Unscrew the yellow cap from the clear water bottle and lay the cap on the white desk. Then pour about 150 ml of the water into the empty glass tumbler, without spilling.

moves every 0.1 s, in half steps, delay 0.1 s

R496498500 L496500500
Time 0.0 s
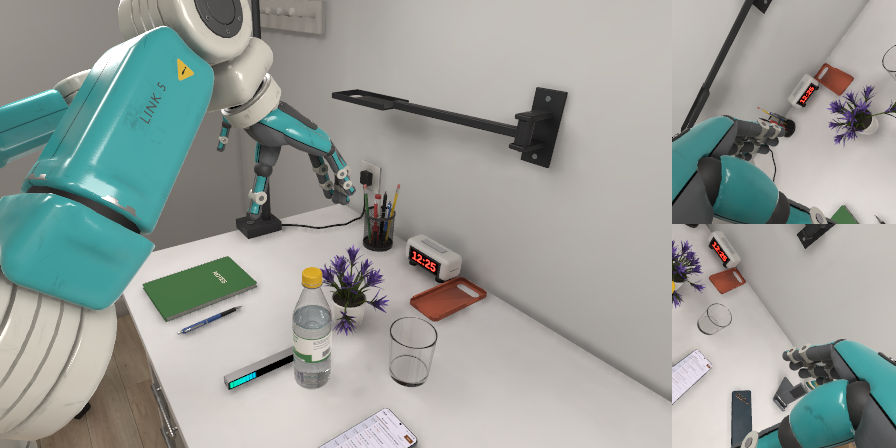C526 R491538338499600500582500557063t510492581i514569582m503570583r492570580l481569568e458536290 L466548414500600500417500444064t510508581i514431582m503430583r492430580l481431568e405536422

Rt500499500i500502500
Rt500495498i500507497m500504498r500502499
Rt500489494i500513493m500510495r500507496l500504498
Rt499486491i500516489m500513492r500511494l500507495
R496500502t500487490i500513490m500512491r500515490l499511491
Ri500510492m500510492l498512489
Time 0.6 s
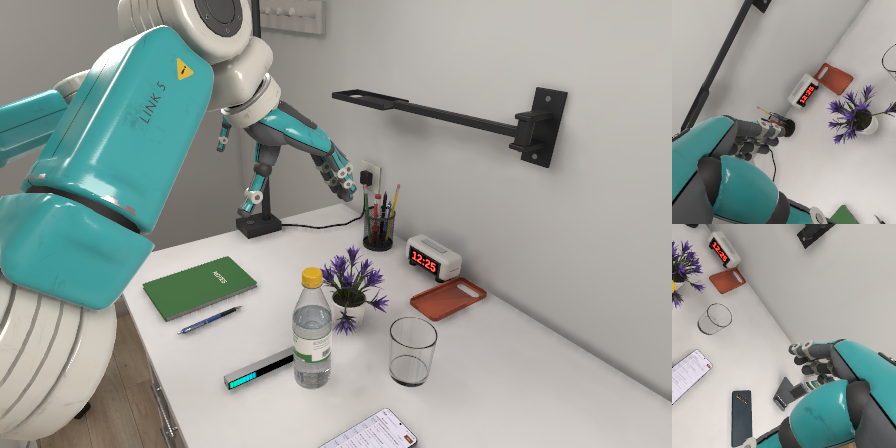C526 R491538338499600500582500557063t509481575i514581576m503580577r492578576l481573565e458536290 L466548414500600500417500444064t510508581i514431582m503430583r492430580l481431568e405536422

Ri500506494r500508494
Ri500504496r500503497
Ri500502497l499502497
Ri500502497
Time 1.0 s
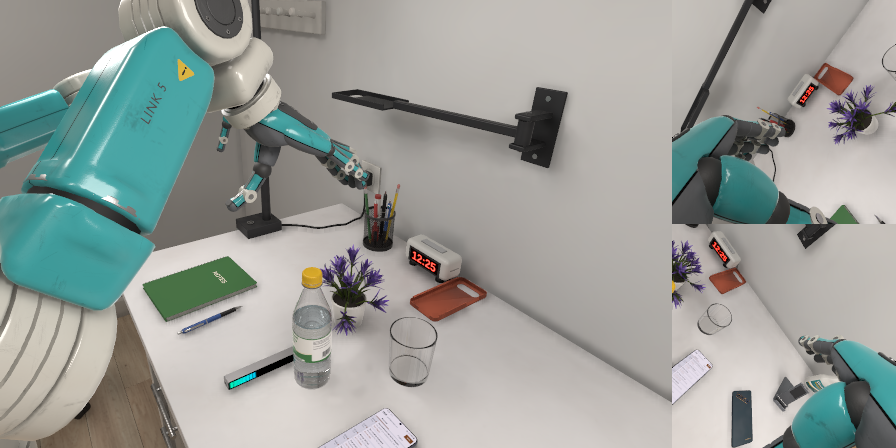C526 R491538338499600500582500557063t510475570i514587572m502588571r492588568l480582556e458536290 L466548414500600500417500444064t510508581i514431582m503430583r492430580l481431568e405536422

Ri500502497l500501498
Ri500502497 Li499500500m500508501r500504501l500501500
Ri500502497 Li498500500m500528492r500522499l501512504
Ri500502498 Li497500500m501539476r501541483l503532500
Li497500500m501530470r501537469l505541483
Lm501515476r501521466l503530470
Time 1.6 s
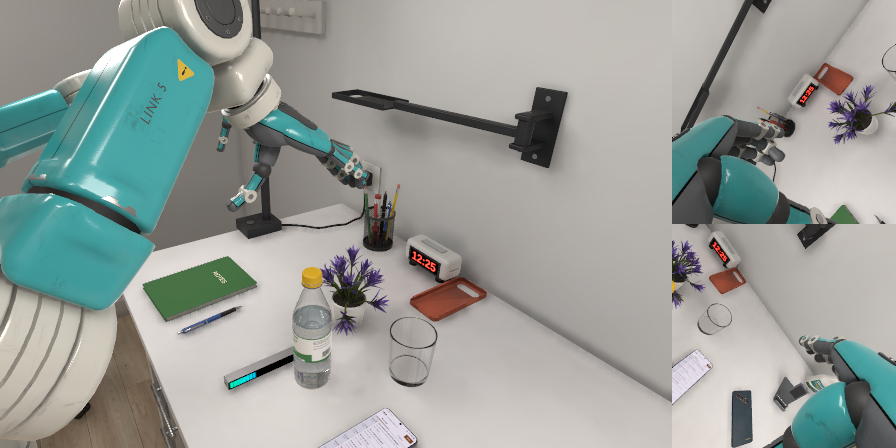C526 R491538338499600500582500557063t510475570i513587572m502588571r492588568l480582556e458536290 L466548414500600500417500444051t510508581i512431582m503464569r492461573l483453571e405536422

Lr501506478l502513472
Lm500501495r500501491l500501486
Lm500500497r500500497l501500497
Lr500500499l500500499
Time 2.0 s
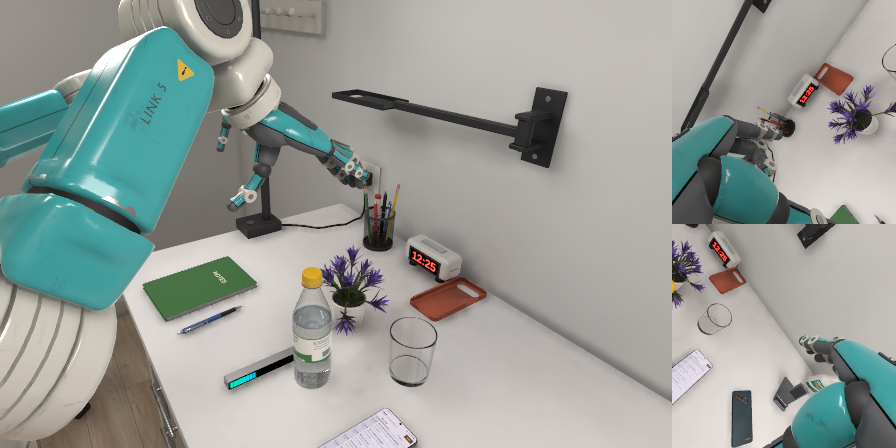C526 R491538338499600500582500557063t510475570i513587571m502588571r492588568l480582555e458536290 L466548414500600500417500444047t510508581i510431582m504471552r493474545l486475541e405536422

hold
Ll500499498
R496500502502500499500 L494498502497500499500t500493501i500505501
R496504506507502501500 L493494505494500496500
R496510512512504504500 L490492508488502492500i500506501
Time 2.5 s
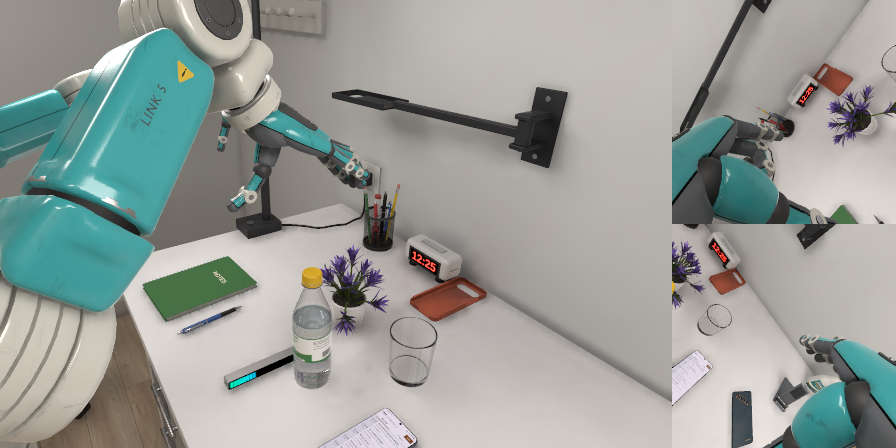C526 R491538339499600501582500557063t510475570i513588571m502588571r492588568l480583555e458536290 L466548415500600499417499444043t510505582i510433583m504471550r493474544l486474539e405536423

R496518517517508504500 L488490513483502490500t500490501i500510501m500500499r500500499
R498522520522510506500 L487488516476504488500t500499500i500501500
R497528525527510508500 L484486519472504484500t500490501i500509501
R498530527530512509500 L483484522469504482500t500504499i500496499
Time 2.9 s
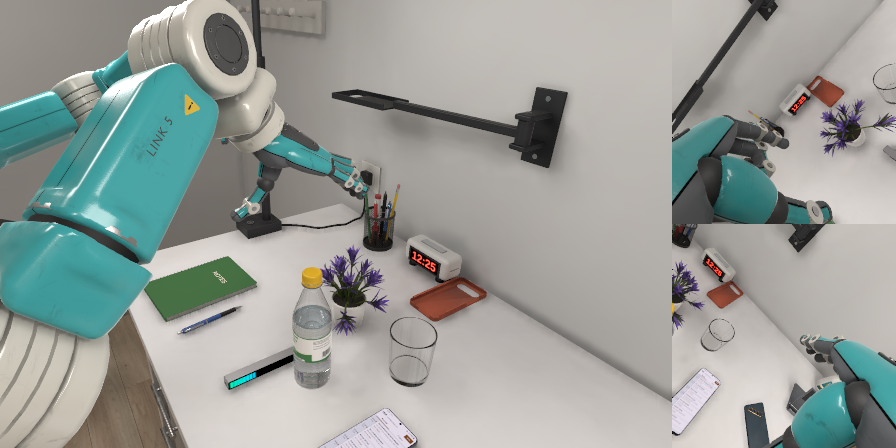C526 R491543343496599515586496551063t510475570i513588571m502588571r492588568l480583555e458538289 L464546417508598484416498446032t510498583i510440583m504471549r493474543l486474539e402537426

R496532528532512509500 L483484522467504483500
R499532529531512507500 L485486521467504483500
R499532529531512507500 L484486519467504483500
R499532529532512509500 L482486520467504483500t500501500
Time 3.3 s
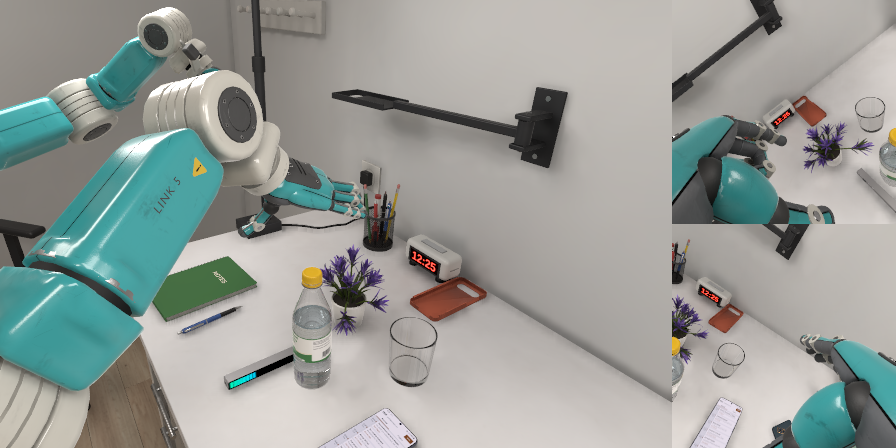C526 R491550349492592538590491542063t510475570i513589571m502588571r492588568l480583555e456542285 L462542421519590461414496449036t510500582i510437583m504471549r493474543l486474539e396541430

R496532528532512509500 L483486522469504482500
R496534528530512509500 L485486521469504482500
R497534529530512509500 L484486519467504483500
R499534529532514509500 L484486519467504483500
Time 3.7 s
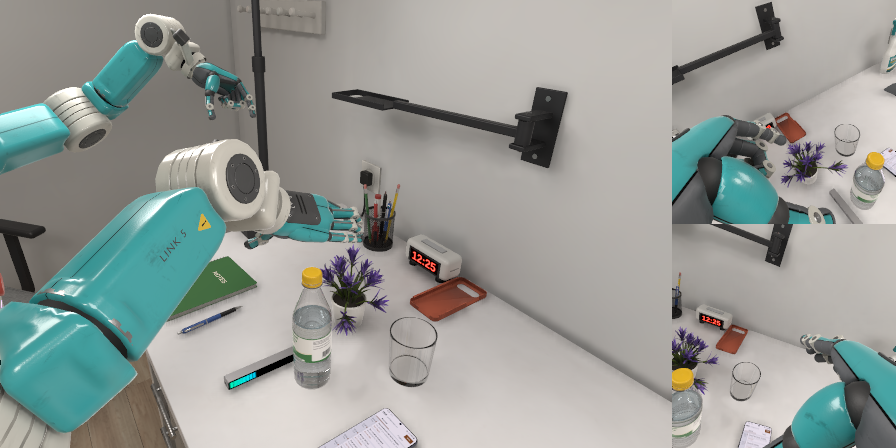C526 R491558357490579561595489530063t510475570i513589571m502588571r492588568l480583555e454546283 L459538426529573438412495453037t510501582i510437583m504471549r493474543l486474539e391546432

R498532527532514509500 L485486521467504483500
R496532528532512509500 L484486519467504483500
R497534529531512507500 L486486519469504482500
R497534529532512509500 L486486519468504481500
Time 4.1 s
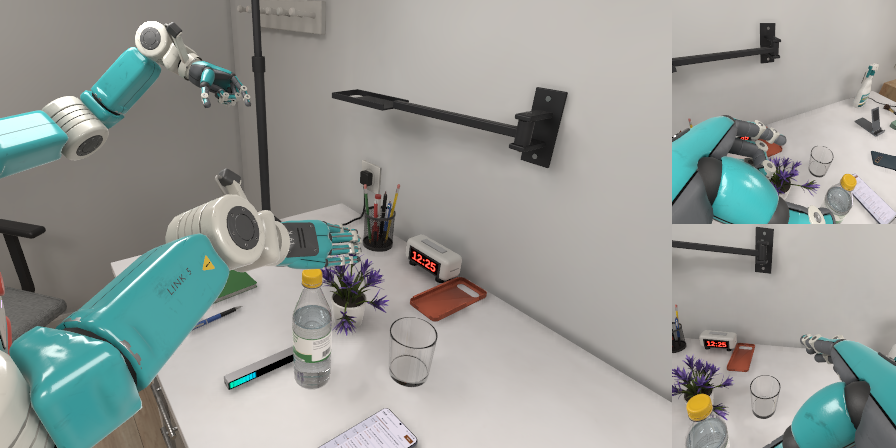C526 R491564363492564576598490519063t510475570i513589571m502588571r492588568l480583555e454548283 L457535429535554424410495456037t510501582i510437583m504471549r493474543l486474539e389549433

R499534529530512509500 L486488519467504483500
R499534529530512509500 L485488517467504483500
R497534529532512509500 L485488517467504483500r500500501
R496532528532512509500 L485488517469502482500
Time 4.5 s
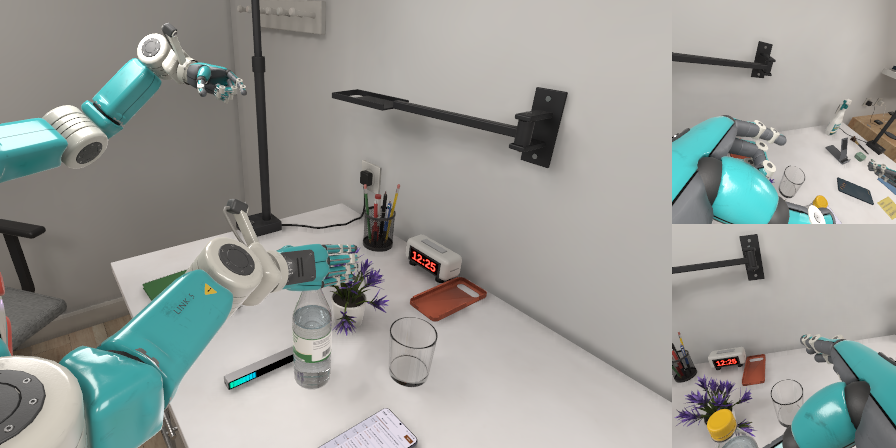C526 R491572370496543590600494508063t510475570i513589571m502588571r492588568l480583555e457554287 L454532434538526411408497460037t510501582i510437583m504471549r493474543l486474539e388554433

R495528524529512508500 L486488514472502485500
R496524521524510505500 L489490511476504488500
R498520516519508505500 L490492508480504489500
R498514512515506505500 L492494506485502491500
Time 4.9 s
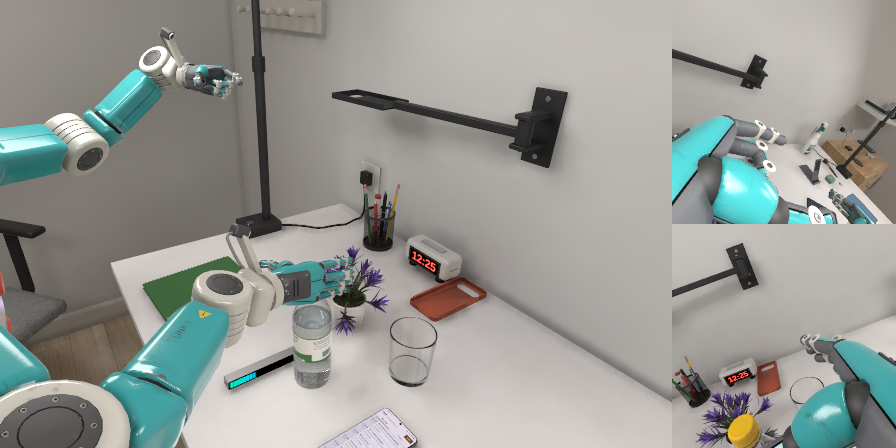C526 R491577375501526597600498500063t510475570i513589571m502588571r492588568l480583555e458563291 L452529437537506407407499462037t510501582i510437583m504471549r493474544l486474539e388556433

R499510507510504503500 L494494502491500495500
R498506505504502500500 L496496500495500498500
R498502501502502499500
hold
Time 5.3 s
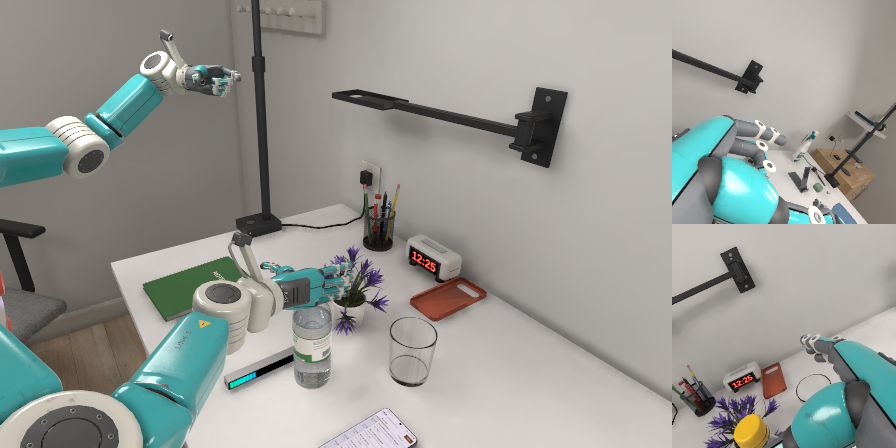C526 R491579377503521598600500497063t510475570i513589571m502588571r492588568l480583555e457566293 L452528438537500407407500463037t510501582i510437583m504471549r493474544l486474539e388557433

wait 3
L496498495
R497498497 L493498494
hold
L496500495499500498500
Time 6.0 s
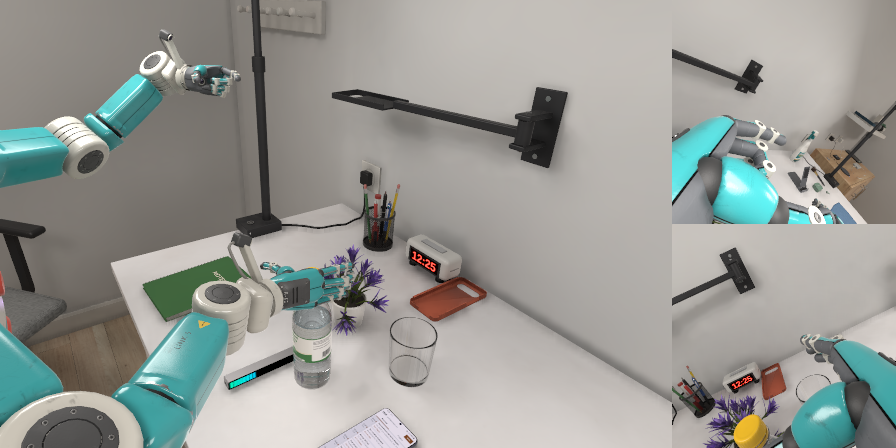C526 R491578377503521598600500497063t510475570i513589571m502588571r492588568l480583555e457566293 L451528437537500407407500463037t510501582i510437583m504471549r493474544l486474539e387557433

R497498499 L497500497
hold
hold
hold
R497506497e495522504 L497506497e504502500
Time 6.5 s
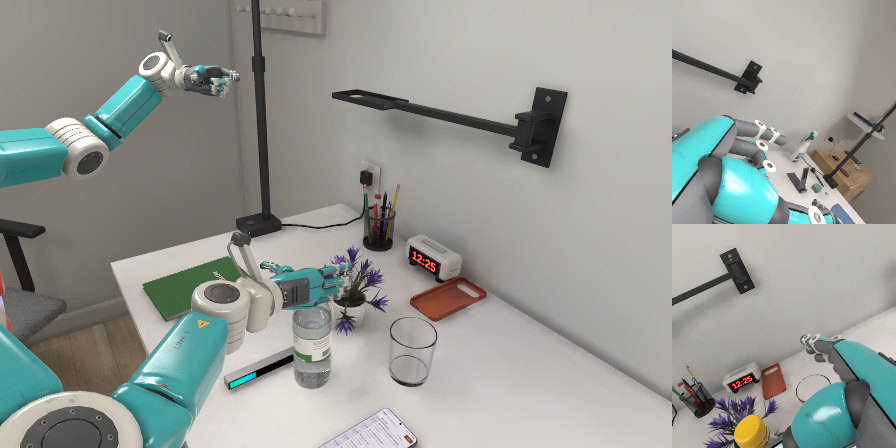C526 R491578377503521598600500497063t510475570i513589571m502588571r492588568l480583555e457566293 L451528437537500407407500463037t510501582i510437583m504471549r493474544l486474539e387558433

R497518499e491546504 L498518496e508518499
R497532499e490564506 L498532496e514536497
R499544498e488574507 L499544498e516548496
R499554498e484580509 L497552499e514554497
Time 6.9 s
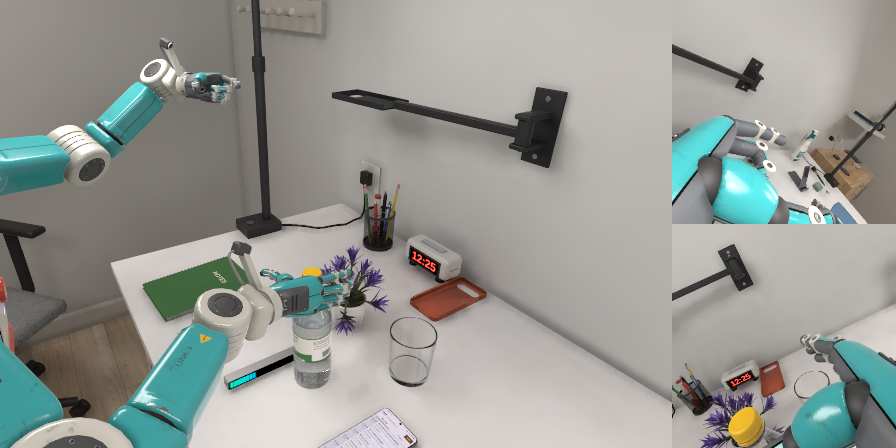C526 R491584377503521598600500497063t510475570i513589571m502588571r492588568l480583555e455578293 L451534437537500407407500463037t510501582i510437583m504471549r493474544l486474539e389565432

R497548499e487572510 L497548497e510550498
R497540497e490562508 L497542497e510544498
R497536497e494554507 L497536497e511540500
R497536499501500502500e497554508 L497536497e511540500
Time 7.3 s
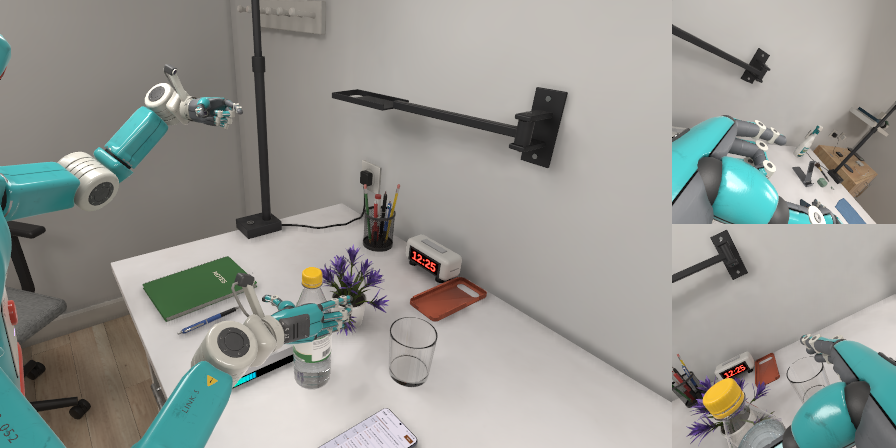C526 R491594377503521598600500497063t510475570i513589571m502588571r492588568l480583555e452592294 L451544438537500407407500463037t510501582i510437583m504471549r493474544l486474539e390576432

R497538499e495556509 L497538497e509542501
R497538499e495556509 L497538497e509542501
R497536499e495556509 L497536497e509540501
R499536498e494556511 L498536496e511540500
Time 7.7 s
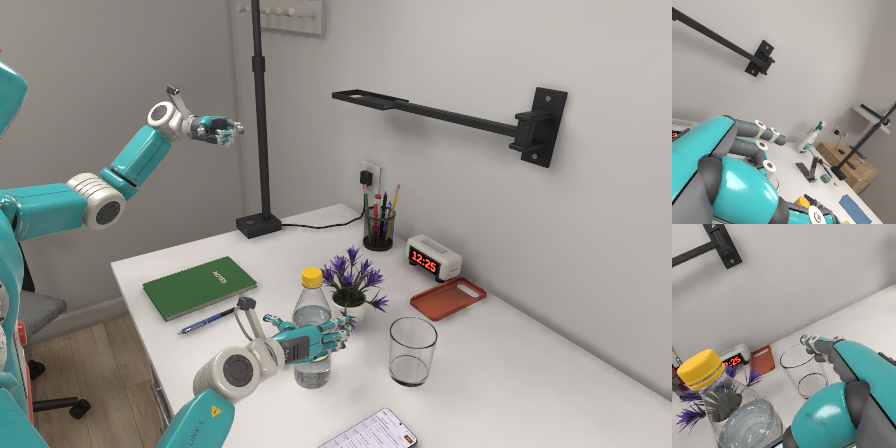C526 R491601377503521598600501497063t510475570i513589571m502588571r492588568l480583555e451601295 L451551438537500407407500463037t510501582i510437583m504471549r493474544l486474539e391583432

R499538498e492558512 L497538497e511540500
R497536499e492558512 L497536497e509540501
R497530497e493558514 L497530497e512538502
R497520497e493554516 L497520497e513528501
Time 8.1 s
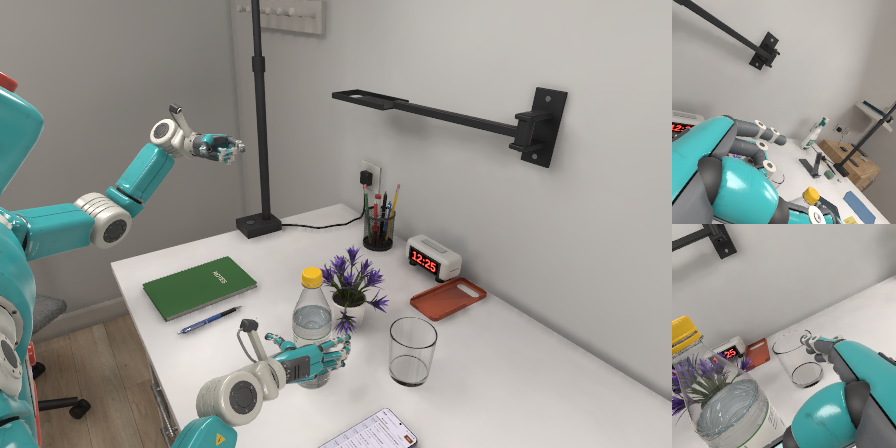C526 R491610377503521598600500497063t510475570i513589571m502588571r492588568l480583555e448613296 L451560437537500407407500463037t510501582i510437583m504471549r493474544l486474539e392593433

Re493536516 L497506497e511512500
R497498499
hold
hold
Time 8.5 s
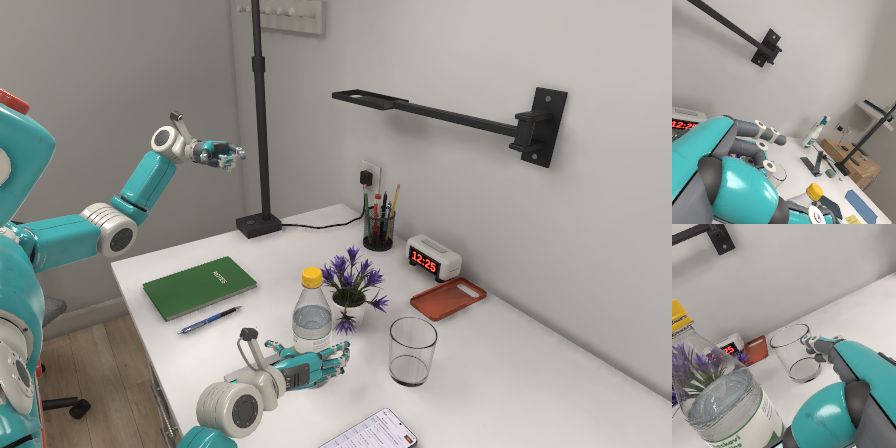C526 R491612377503521598600500497063t510475570i513589571m502588571r492588568l480583555e447621298 L451562437537500407407500463037t510501582i510437583m504471549r493474544l486474539e393596433

hold
hold
hold
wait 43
R499510507t500504504i500492505m500495504r500495504l501496505
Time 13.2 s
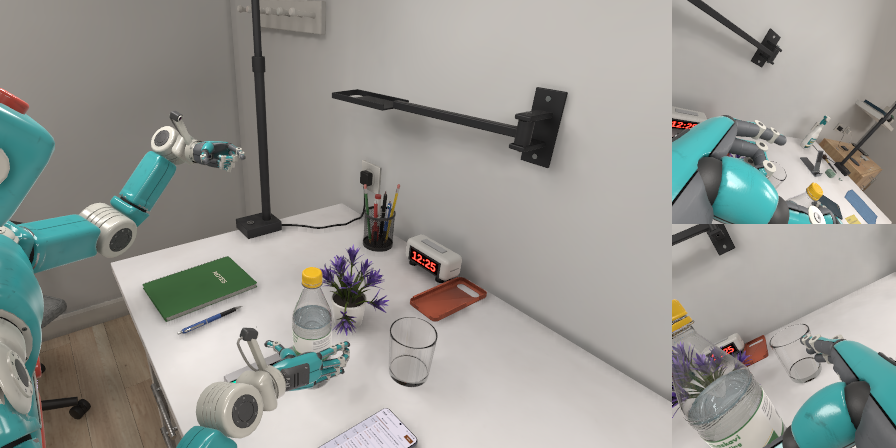C526 R491612377503521598600500497063t510475570i513589571m502588571r492588568l480583555e447621298 L451562437537500407407500463037t510501582i510437583m504471549r493474544l486474539e393597433

R502522514499500498500i500492505
R504530524i500493504m500495504r500495504
R503532533t500502502i501499500m500496503r500497503
R501528540502500499500t500502501i501501498r500498502
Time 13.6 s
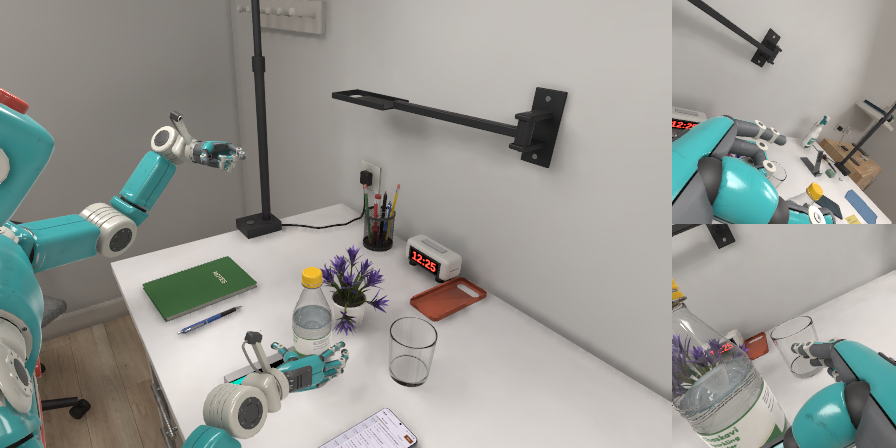C526 R492617381503521598600500497063t510479574i513579578m503583575r492583572l481579559e446623302 L451562437537500407407500463037t510501582i510437583m504471549r493474544l486474539e393597433

R501520545t500502501i501502497
R498514544i500503497
R497508536i500501498
R499504524
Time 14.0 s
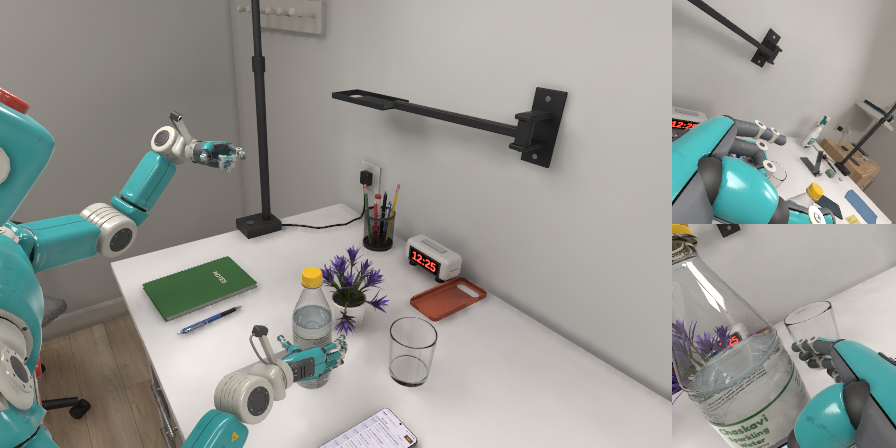C526 R492621390503520598600499497063t510481575i514580576m503581576r492582574l481579560e445627312 L451562438537500407407500463037t510501582i510437583m504471549r493474544l486474539e393597433

R499502513
R500500504
hold
hold
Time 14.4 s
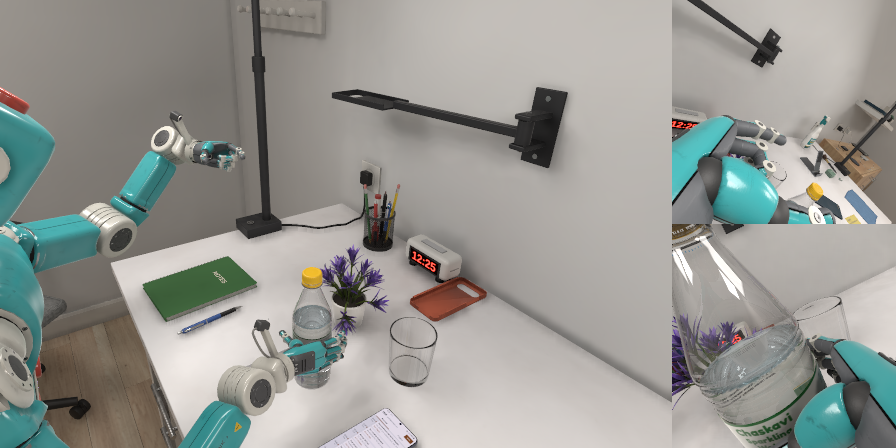C526 R492622393503520598600499497063t510481575i514580575m503581576r492581574l481579560e445628316 L451562438537500407407500463037t510501582i510437583m504471549r493474544l486474539e393597433

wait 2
Rt500504503i500495503m500495503r500494504l501496504
Rt500505503
Ri500495503m500495503r500494504l501495504
Rt500503501i500496503m500495503r500493503l500496503
Ri500496503m500495503r500493503l500492505
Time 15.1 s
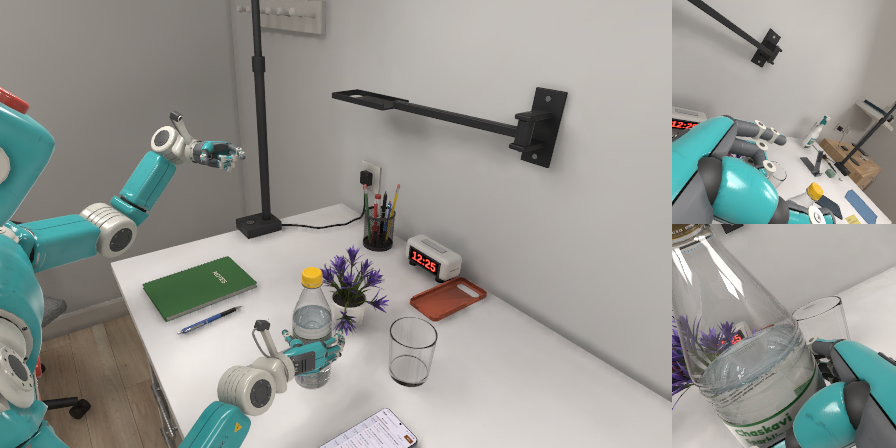C526 R492622393503520598600499497063t510486578i514575579m503576579r492575578l482574564e445628316 L451562438537500407407500463037t510501582i510437583m504471549r493474544l486474539e393597433

Rt500501501i500495503m500495503r500494502l500496503
Rt500502502i500493503m500495502r500495501l500496503
Rt500503502i500493502m500495501r500495500
Rt500506502i500499500m500495500r500495500l500497502
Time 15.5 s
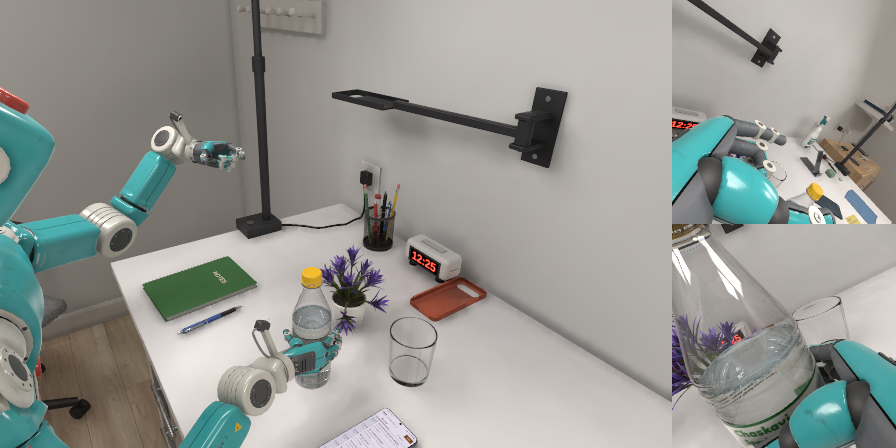C526 R493622393503520598600500497063t510487579i514570582m503570583r492568580l482569568e445628316 L451562438537500407407500463037t510501582i510437583m504471549r493474544l486474539e393597433

R497498499t500504502m500495500r500495500l500497502
Rt500502501m500495500r500495500l500496502
Ri500501500m500495500r500499500l500496502
Ri500502499m500495500l500496502
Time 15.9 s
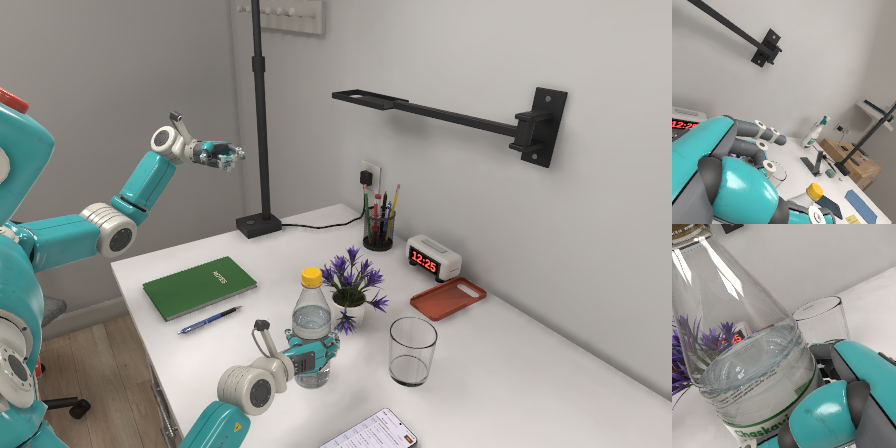C526 R492622393503520598600499497063t509489580i514570582m503563583r492564580l481564570e445628316 L451562438537500407407500463037t510501582i510437583m504471549r493474544l486474539e393597433

Rt501509503i500499500m500499500r500499500l500499500
Rt501525504i500490502m500496500r500497500
Rt501539501i499483503m500491500r500495500
Rt501541498i499481502m500487499r500493501l500499500
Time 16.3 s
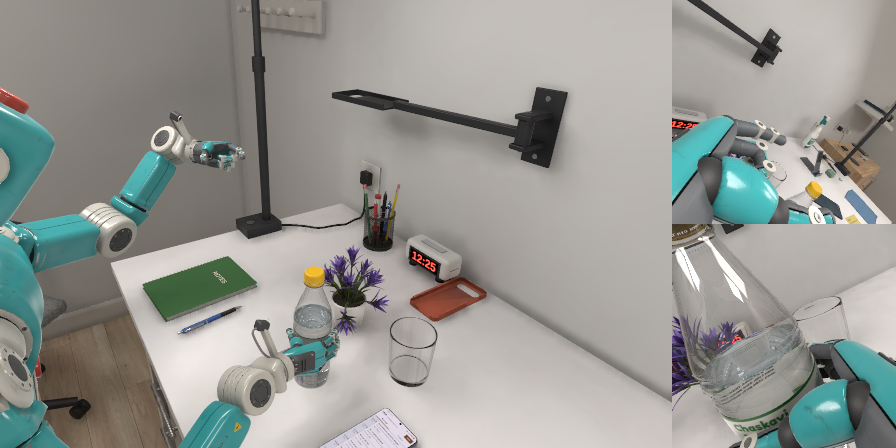C526 R492622393503520598600499497060t511495582i514567582m503564583r492564580l482563571e445628316 L451562438537500407407500463037t510501582i510437583m504471549r493474544l486474539e393597433

Rt500538496i500482502m500482498r501491501l500495502
Rt499537495i500480502r501491500l500494502
Ri500482502r501492500
Rt498536494m501485497l501495501
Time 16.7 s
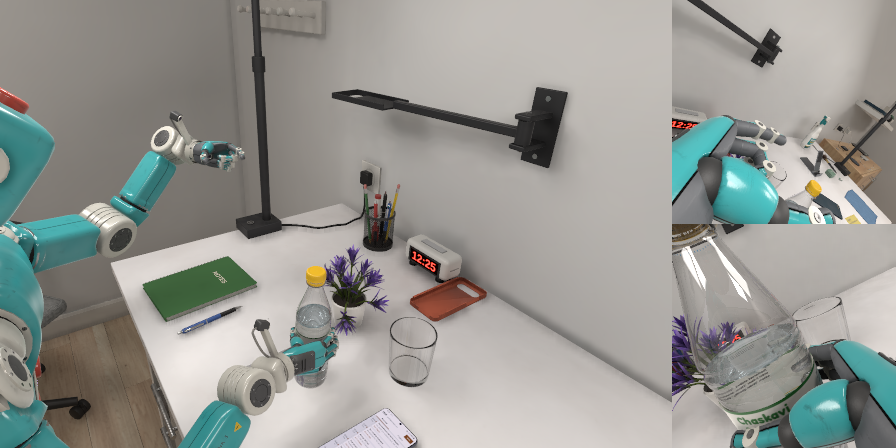C526 R492622393503520598600499497052t511500583i514563584m502560583r492561580l481559572e445628316 L451562438537500407407500463037t510501582i510437583m504471549r493474544l486474539e393597433

Rr500492500l500497501
hold
hold
R490488491 Lt500499500i500502500
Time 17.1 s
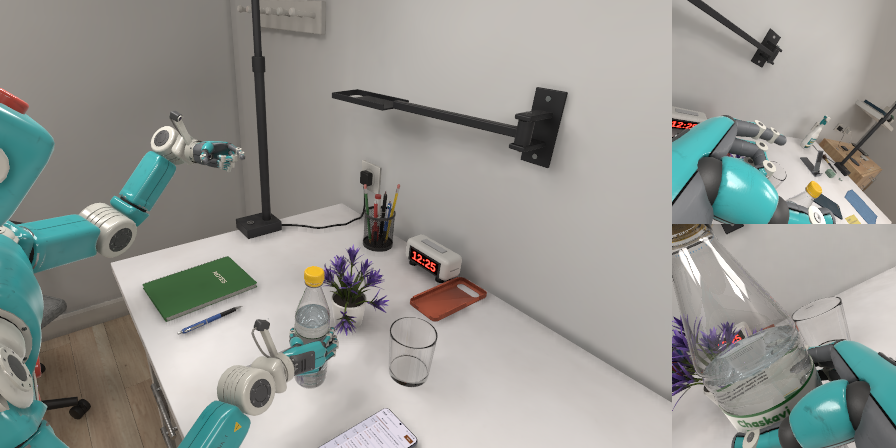C526 R492622393503520598600499497052t510499583i514562584m503559583r491560581l481558572e445628316 L451562438537500407407500463037t510501582i510437583m504471549r493474544l486474539e393597433

R480472482 Lt500492501i500509501r500500499
R468452474500496500500 Lt500499500i500502500
R456440471500490500500 Lt500499500
R443436476502480499500
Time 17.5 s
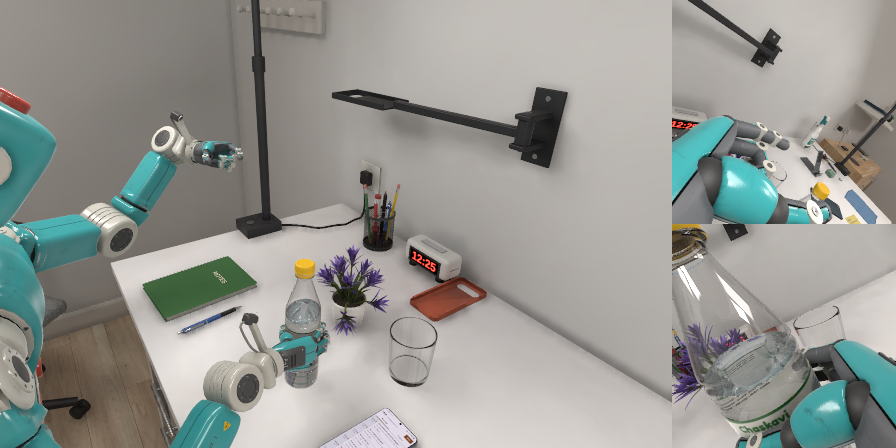C526 R486614389500521598600500500051t507499582i513561584m503559583r491560581l481558572e445627310 L451562438537500407407500463032t510498582i510441583m504471549r493474543l486474539e393597433

R434438486502472499500e529468464 Lt500501500
R435450501500466500500
R444464512500462500500t505537495i500487500m500487498
R454470519500460500500
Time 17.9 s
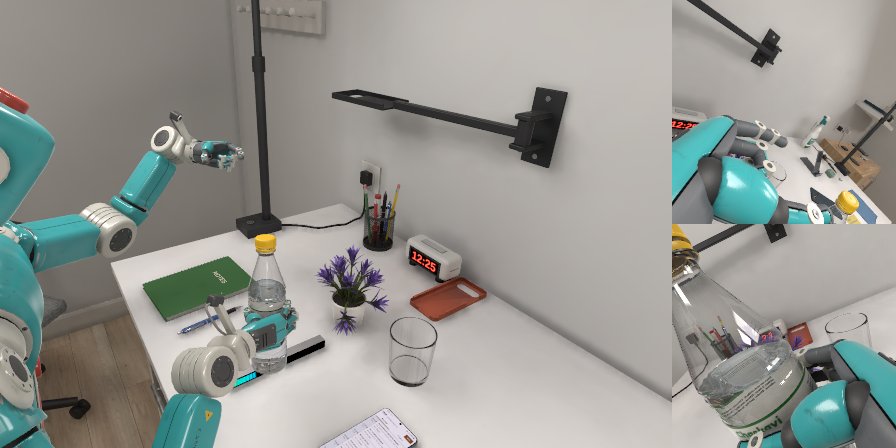C526 R474604388480521596598500520051t506499582i513560584m503559583r491560581l481558572e449622305 L451562437537500407407500463034t510499582i510440583m504471549r493474543l486474539e393597433

R464472523500462500500 L500500494
R477472529500462500500 L507500484
R489472532502460499500 L515500474
R502472536502460499500 L527498461
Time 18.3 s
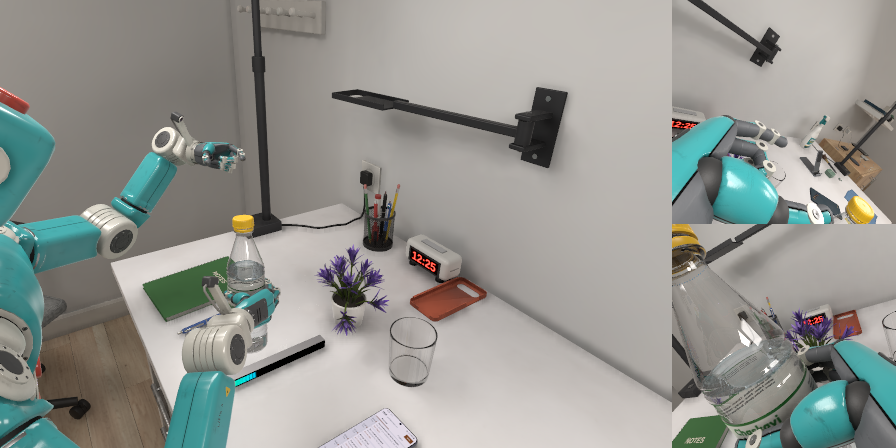C526 R467599394454521586588500547051t508499583i513560584m502559583r491559581l481557573e457615306 L452562436537500407407500463034t510499582i510440583m504471549r493474543l486474539e393597432

R514472540499464498500 L537498448
R518474538499468498500t505536495i501487501r501493500l500499500 L541498442
R514476535500470500500 L539500443
R511478528503474501500 L534500451
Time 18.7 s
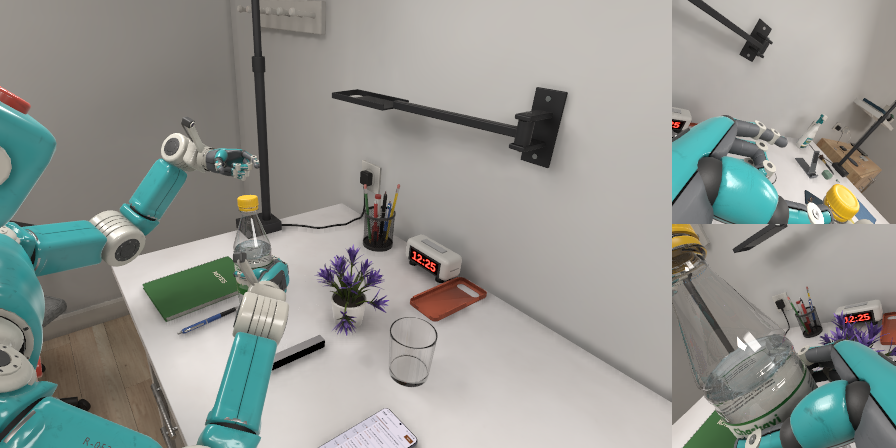C526 R470594403432521570571500570051t510499583i513561584m502559583r491559581l481557573e466605317 L462562424537500407407500463034t510499582i510440583m504471549r493474543l486474539e399600429

R507482523502480499500 L527498461
R503486514500486500500 L518498471
R499492509500492500500 L510498481
R499494503t501536495l500501500 L503498490
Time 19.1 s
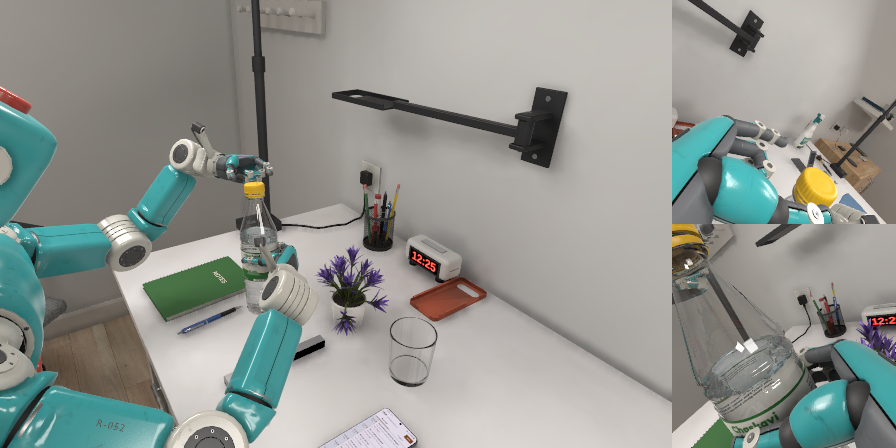C526 R471591406424521562563499578051t510499583i513561584m502559583r491559581l481556573e466604324 L467562418537500407407500463034t510499582i510440583m504471549r493474543l486474539e402600427

hold
R497498497500500500500
hold
L497500497
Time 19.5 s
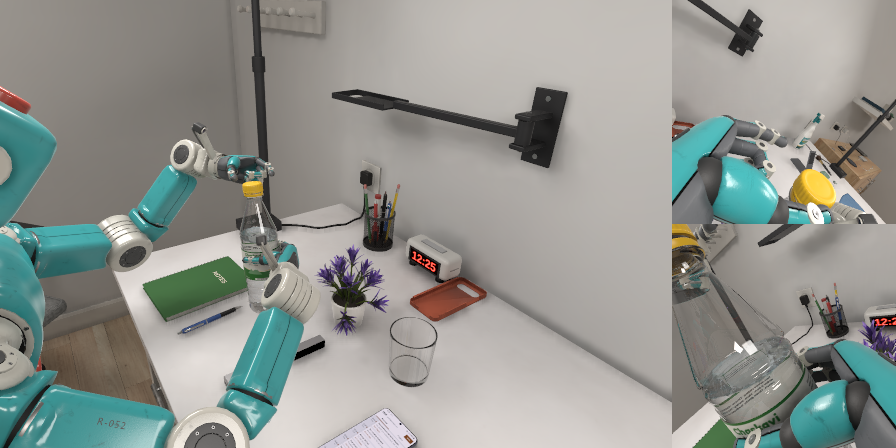C526 R471591407424521561563499578051t509499583i513561584m502559583r491559581l481558573e466604325 L467562418537500407407500463034t510499582i510440583m504471549r493474543l486474539e402600427

R500494496505500502500
R502492495511500506500
R504492494516500508500
R503492492519500510500
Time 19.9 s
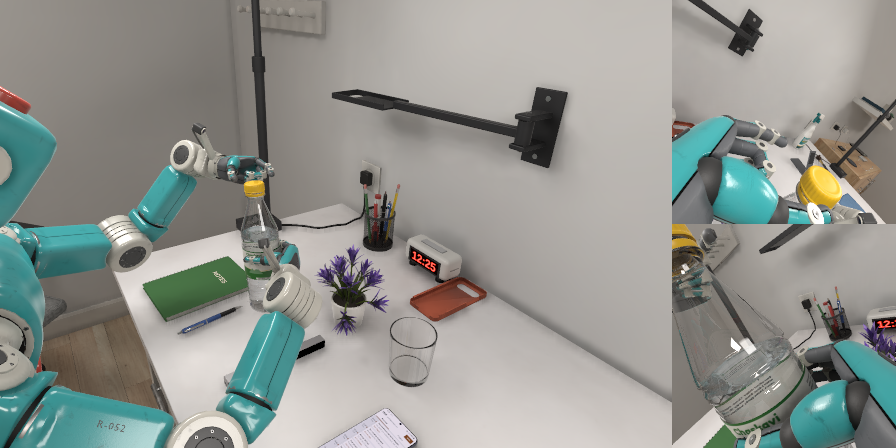C526 R472590406423515562562497578051t509499583i513561584m502559583r491559581l481558572e466605325 L467562418537500407407500463034t510499582i510440583m504471549r493474543l486474539e402600427

R501492493516500508500
R500492494511500506500
hold
hold
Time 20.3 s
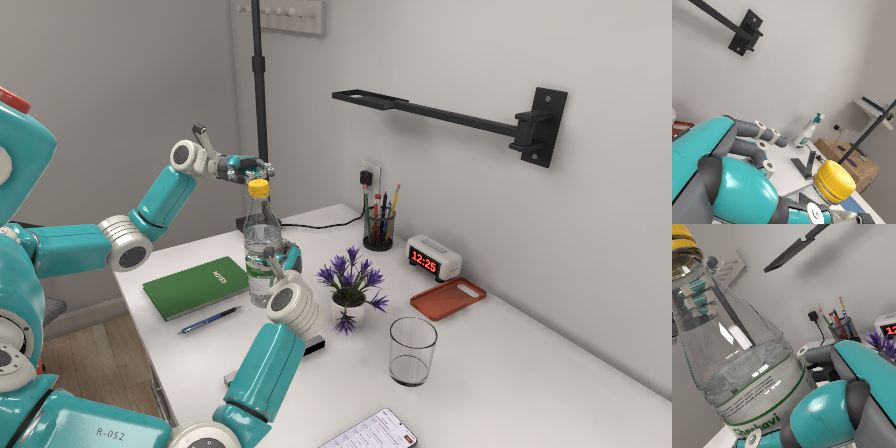C526 R473589405423504563563492577051t508499583i513561584m502559583r491559581l481558572e464609325 L467562418537500407407500463034t510499582i510440583m504471549r493474543l486474539e402600427

hold
L501498487t500496500i500504500
L504498472499500498500
L507498460498502496500t500498500i500502500
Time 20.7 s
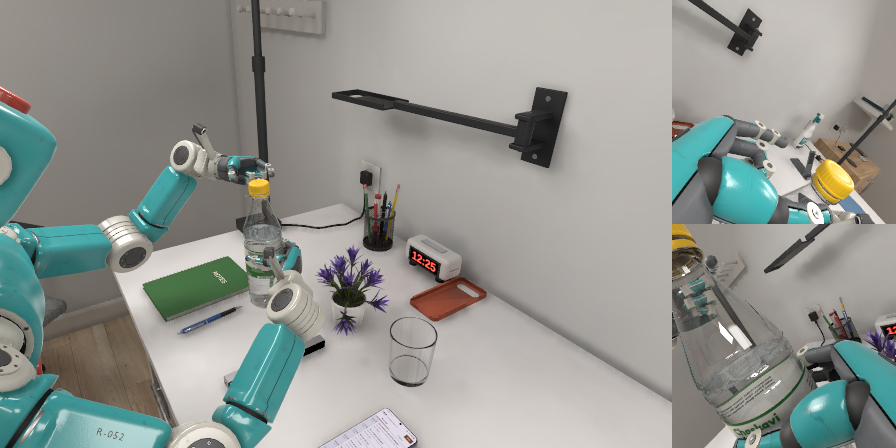C526 R473589405423504563563492577051t508499583i513561584m502559583r491559581l481558572e464609325 L468562415537500407407501463030t510497582i510442583m504471549r493474543l486474539e403601426

Rt504535496i500488501m501487499 L512498454500500496500t501489499i501513499
L511498459501500497500t500499500i500501500
L509498464i500498500
L505498474
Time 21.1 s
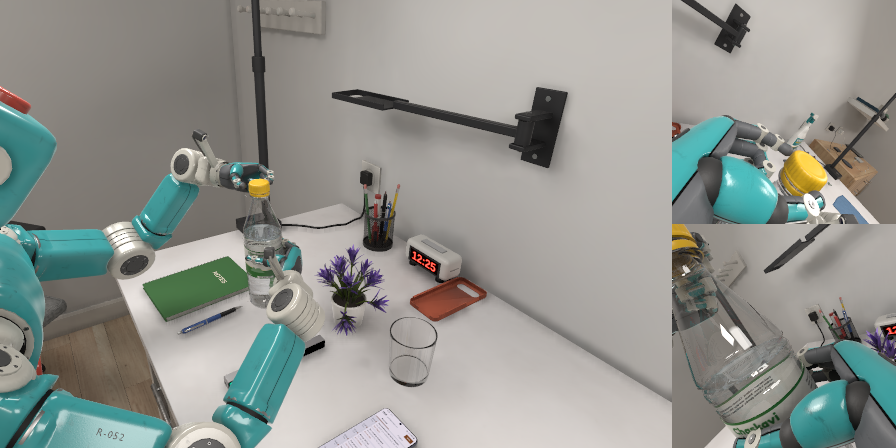C526 R473589405423504563563492577052t509499583i513562584m502559584r491559581l481558572e464609325 L471562407537499407407502463024t510493582i510446583m504471549r493474543l486474539e405602424

L502498484
L501500491
hold
hold
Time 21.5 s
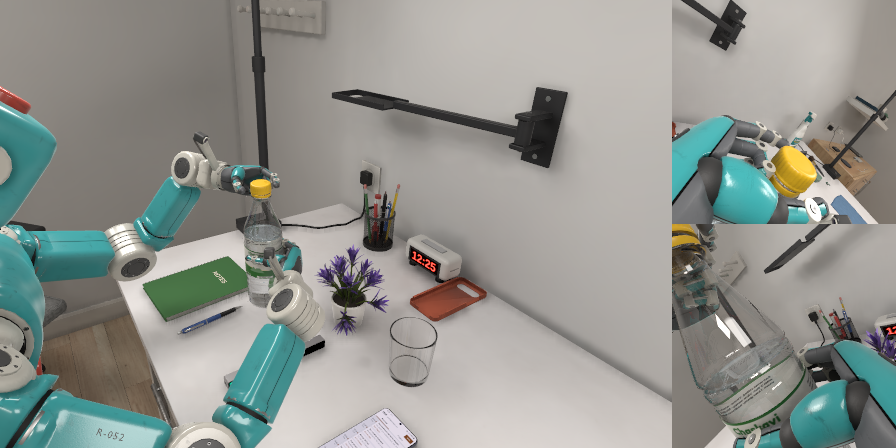C526 R473589405423504563563492577052t509499583i513562584m503559584r491559581l481558573e464609325 L472562405537499407407502463028t510495582i510443583m504471548r493474543l486474539e406603423

Lm501500501
Lt500496500i500506500
hold
hold
Lt500496500i499500500
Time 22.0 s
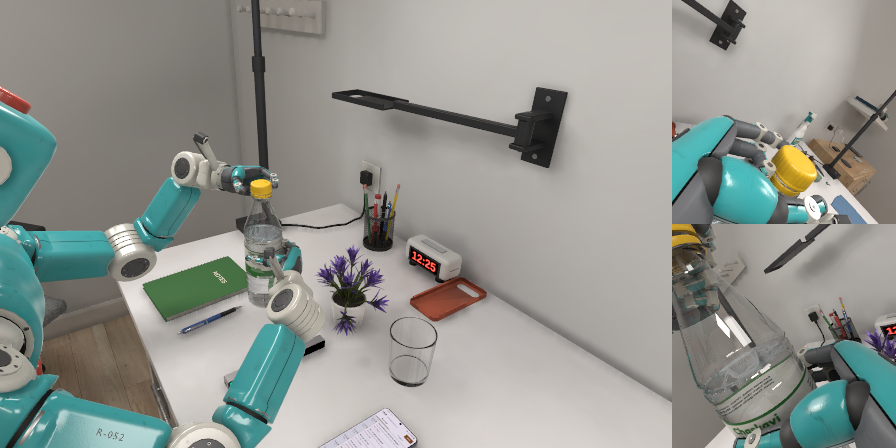C526 R473589405423504563563492577052t509499583i513562584m503559584r491559581l481558573e464609325 L472562405537499407407502463024t510492582i510447583m505471549r493474543l486474539e406603423

Lt500496500i500499500m499500500
Lt500496500
Lt500495500
Lt500495500
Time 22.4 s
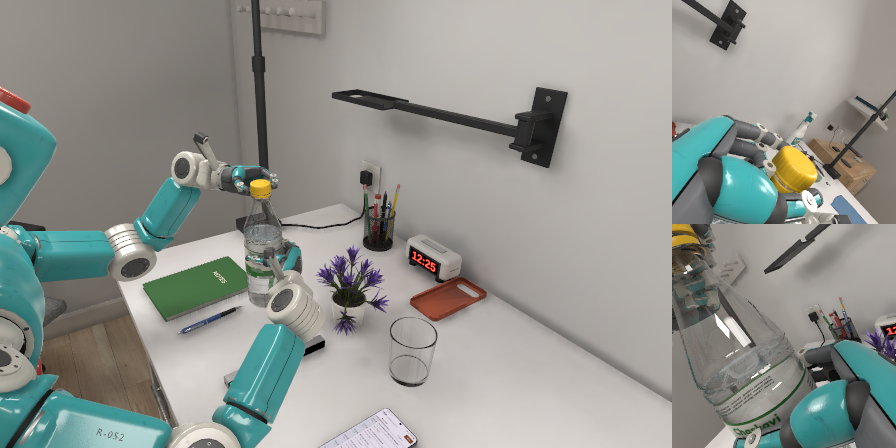C526 R473589405423504563563492577052t509499583i513562584m503559584r491559581l481558573e464609325 L472562405537499407407502463020t510488582i510446583m504471549r493474543l486474539e406603423

Lt500495500
Lt500498499i500502500
Lt502481493i502521495m500500499l500500499
Lt504466481i505536484m500500498r500500498l500500498
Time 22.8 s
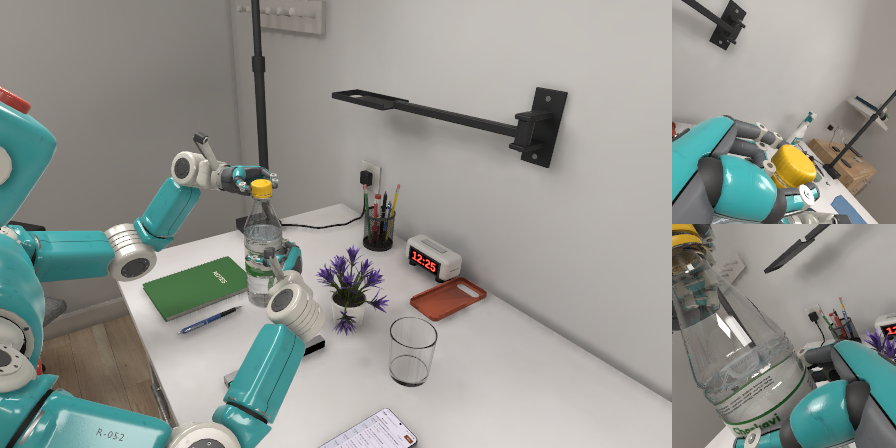C526 R473589405423504563563492577052t509499583i513562584m503559584r491559581l481558573e464609325 L472562405537499407407502463017t510485583i510446583m504471549r493474543l486474539e406603423

Lt507459469i507542472
Lm500500498r500500498
Li508543471m500500498r500500498l501500498
Lt505466474i509546470
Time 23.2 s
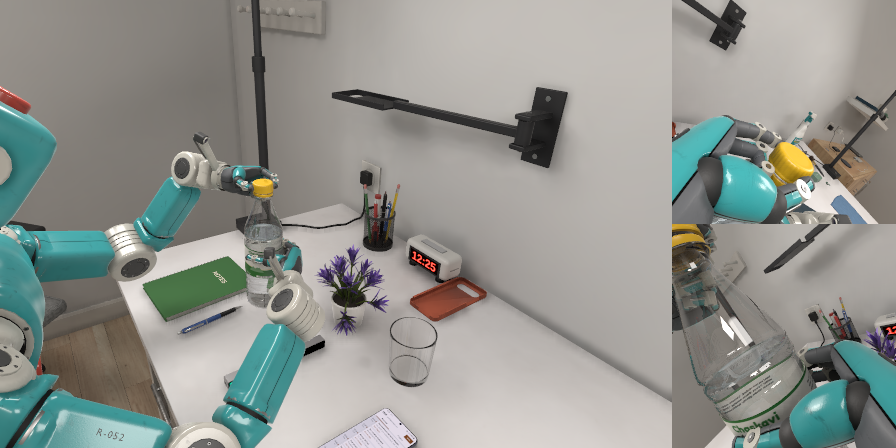C526 R473589405423504563563492577052t511499583i513562584m502559584r491559581l481558573e464609325 L472562405537499407407502463011t511478581i510444581m504471547r493474541l486474537e406603423

Lt504468476m500500498r500500498
hold
Rt499535495i501487501l501500500 Li509548471r500500498l500500498
Li509548472m500500498
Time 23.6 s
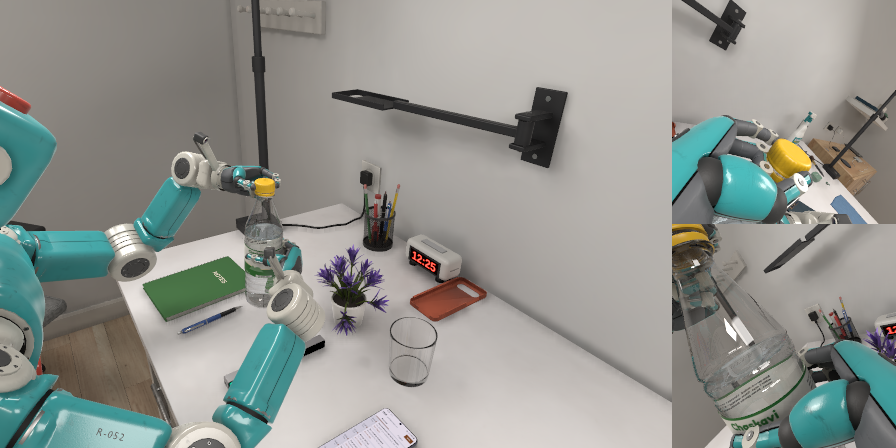C526 R473589405423504563563492577052t511499583i513562584m502559584r491559581l481557573e464609325 L472562405537499407407502463011t512477580i509443580m504470545r493474539l486474536e406603423

hold
R497498499502502499500 L497498499500498500500
R495498498502508499500 L497498497500490500500
R495498498500518500500 L497498497500482500500
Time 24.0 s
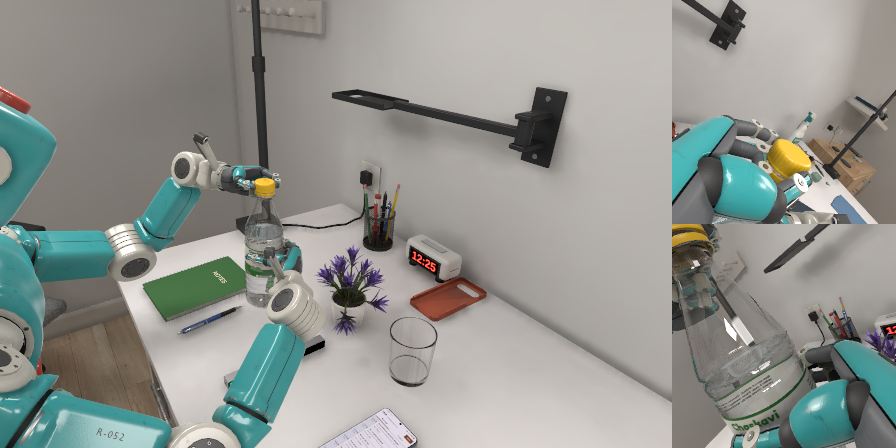C526 R473589405423504564564492577051t511499583i513562584m502559584r491559581l482558572e464609325 L472562405538499407407502462011t512477580i509443580m504469544r494474538l486474534e405603423

R496498495500528500500t498535495m501486498 L496498495500474500500
R496498495502534499500 L496498495498466501500
R494498496502534499500 L496498495498464501500
R492498497502532499500 L498498494500464500500
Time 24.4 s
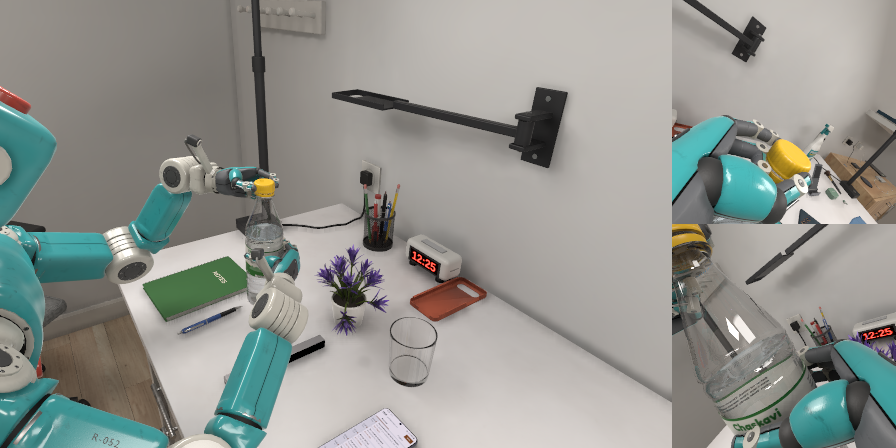C526 R473589405437504578578492563052t510499583i513562584m503560584r491559581l482558572e465607318 L472562404555498417417502445012t511477580i510443581m504468544r494474538l486474534e403605423

R490498497504534498500 L498498494500464500500t504468476i508548470m500501499r500499500l500499500
R492496497504536498500 L498498496499462498500
R496496495502538499500 L497498497499462498500t503468476m500501499
R497498497502538499500t496535495i502486501 L497498497498464501500
